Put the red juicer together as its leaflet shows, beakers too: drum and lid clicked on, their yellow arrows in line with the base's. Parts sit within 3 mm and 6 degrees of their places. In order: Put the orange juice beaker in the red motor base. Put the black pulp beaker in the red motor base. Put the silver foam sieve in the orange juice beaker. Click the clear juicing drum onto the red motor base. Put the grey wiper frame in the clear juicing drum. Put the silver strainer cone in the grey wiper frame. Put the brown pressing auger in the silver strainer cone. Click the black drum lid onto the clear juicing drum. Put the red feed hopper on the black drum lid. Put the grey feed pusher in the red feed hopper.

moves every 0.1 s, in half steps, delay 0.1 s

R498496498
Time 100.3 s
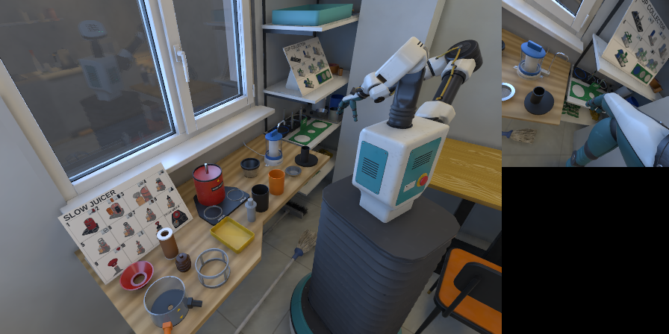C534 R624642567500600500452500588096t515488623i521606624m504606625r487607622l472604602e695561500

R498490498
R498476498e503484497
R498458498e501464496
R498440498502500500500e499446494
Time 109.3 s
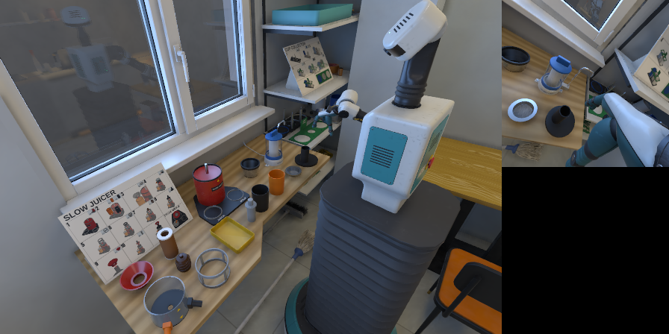C534 R587658558497600503441496581096t515488623i523606624m506606625r490540567l479539560e671640498

B494525581
B494524579
B495522575
B496521568
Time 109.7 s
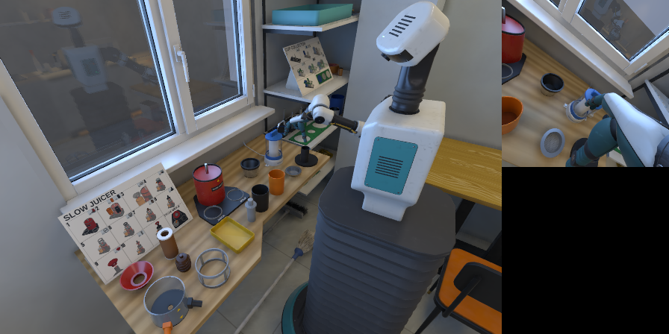C534 R550658542497600502424496565096t515488623i523606624m506606625r490540567l479539560e645640503

B496518559
B497515549
B498512539
B499508526
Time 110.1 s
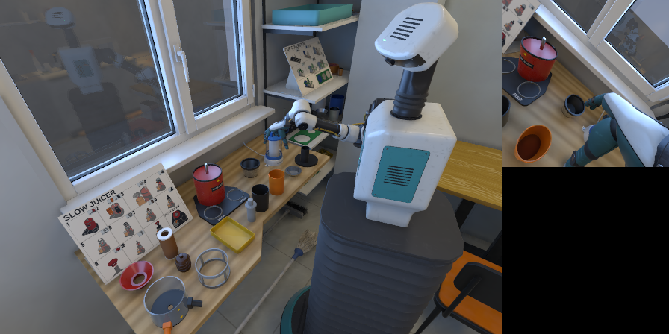C534 R528658528496600502416496553096t515488623i523606624m506606625r490540567l479539560e625640503

B499504513
hold
hold
hold
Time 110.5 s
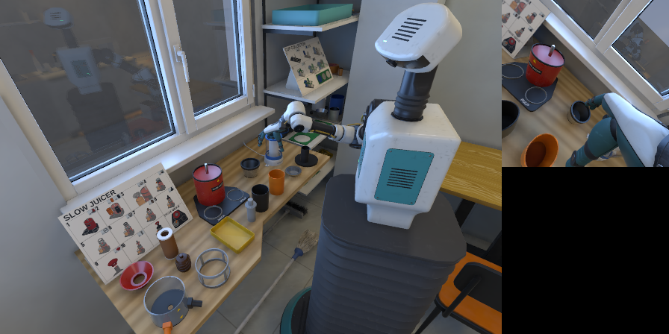C534 R521658522496600502413496549096t515488623i523606624m506606625r490540567l479539560e619640502

hold
hold
R504528482500500498500
R513560468498498498500
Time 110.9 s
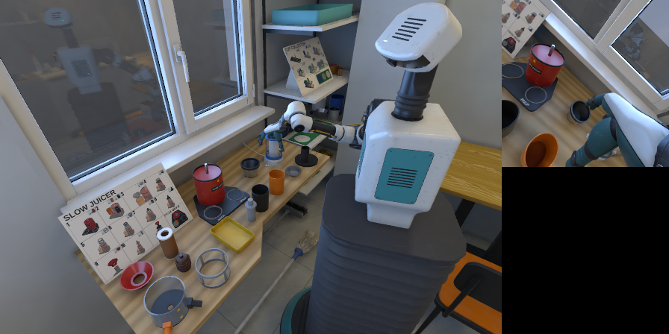C534 R521658522496600502413496549096t515488623i523606624m506606625r490540567l479539560e619640502

R521590453497498495500
R523596452499496496500
R520594457499496496500
R513580468499498496500
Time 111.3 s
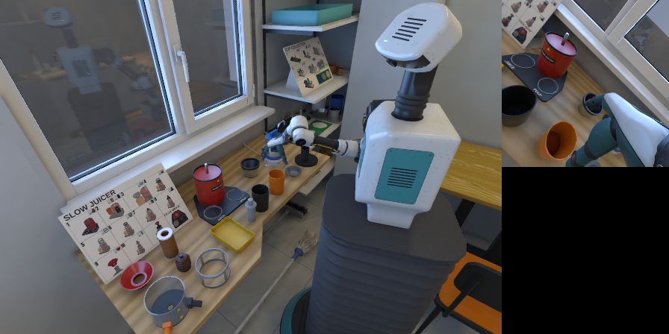C534 R525672515498600500412498548096t515488623i523606624m506606625r490540567l479539560e622651490

R506548483
R502520492
hold
hold
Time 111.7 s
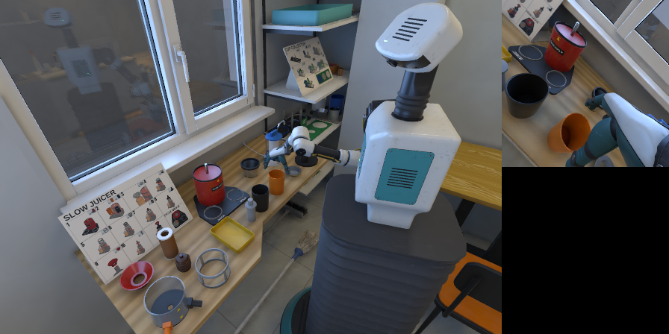C534 R527684511500600500412500547096t515488623i523606624m506606625r490540567l479539560e623657480

hold
R498516500t500505501i500493501m500495500
R498534500
R500550498t500505501m500495500
R498546498t500504501m500499500
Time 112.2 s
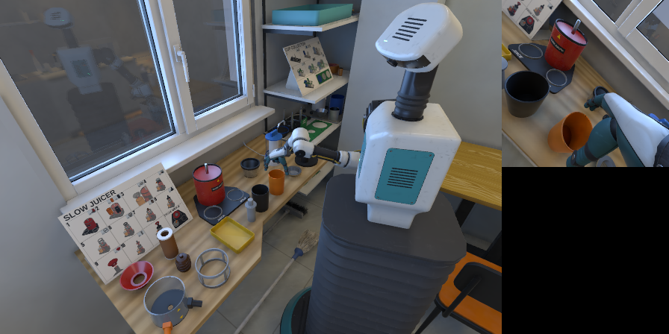C534 R527687512500600500412500547094t515492624i523599625m506602625r490540567l479539560e623658478

R500530498t500508501i500497500m500497500r500501498l500500499
Rt500502500i500499500m500499500r500500499l501500500
Rt500505501i500497501m500496500r500500499l500500499
Rt500502499i501495500m500495500r500500501l500500501
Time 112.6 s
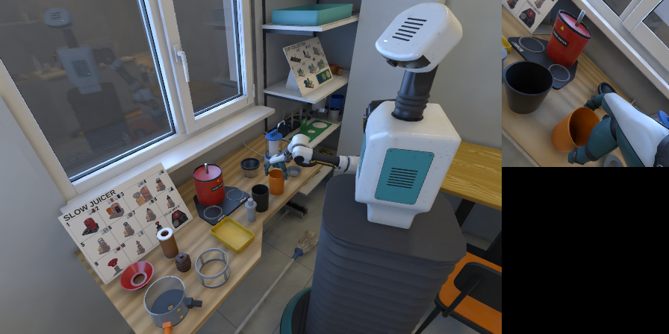C534 R527694512500600500412500547084t515498625i523597625m506599625r490540565l479539559e623660474

R498498498i501496500m500495500
Rt500501499i500497499m501495500
Rt500498500i500502500m501495500
Rm500495500
